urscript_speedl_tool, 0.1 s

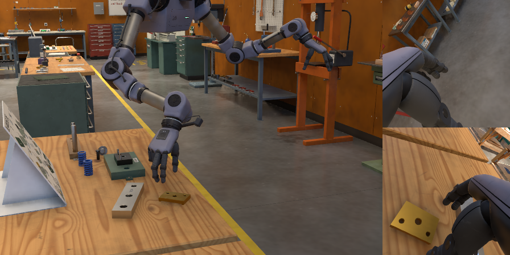R -79 492 1363, 1 100 1, -45 1 -90, 78, tips 15 2 124, 25 94 126, 5 96 125, -11 40 66, -27 38 59. L 596 279 2214, 0 100 0, -91 0 42, 96, tips 15 12 123, 26 -105 124, 5 -106 125, -16 -106 122, -40 -102 103. Base. Camera 571, 0 25 97, 100 1 0

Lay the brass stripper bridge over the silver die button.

speedl(in_tool([0.083, 0.038, 0.065, 0.00, -0.03, -0.23]), a=5) # right
rq_move(61) # right
set_thumb([0.000, 0.015, -0.002]) # right
set_index([0.000, 0.000, 0.000]) # right
set_middle([0.000, -0.023, -0.010]) # right
set_ring([0.000, 0.000, 0.000]) # right
set_little([0.000, 0.000, 0.000]) # right
speedl(in_tool([0.000, 0.000, 0.000, 0.00, 0.00, 0.00]), a=5) # left
rq_move(0) # left
set_thumb([0.000, 0.000, 0.000]) # left
set_index([0.000, 0.000, 0.000]) # left
set_middle([0.000, 0.000, 0.000]) # left
set_ring([0.000, 0.000, 0.000]) # left
set_little([0.000, 0.000, 0.000]) # left
set_base([0.000, 0.000, 0.00])
